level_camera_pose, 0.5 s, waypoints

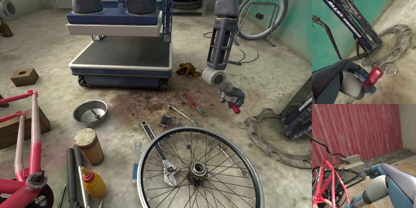R -643 186 571, 56 41 -72, -74 -15 -66, 81, tips 13 -10 103, 18 89 104, 3 90 105, -11 90 102. L 382 509 547, 21 98 1, -98 21 -5, 20, tips 13 -18 105, 18 -51 105, 3 -51 105, -11 -48 102. Camera 598, 0 67 74, 100 1 0
R339546393556541428426485434081t500500500i500500500m500500500r500500500 L595627387521598501402521495020t500500500i500500500m500500500r500500500

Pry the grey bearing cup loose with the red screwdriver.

R339547393 L569591366504598478409512539006t501484496i499510497m500503499r500503499
